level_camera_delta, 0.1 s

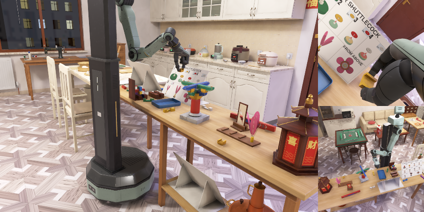R 160 258 1671, 7 100 -6, 72 -1 69, 13, tips 20 33 148, 20 79 150, 9 52 78, -13 49 69. Base. Camera 556, 1 31 95, 100 -2 0

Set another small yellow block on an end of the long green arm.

R515498441499500500487t502513496i502486496m500500501r500500500 B500500500
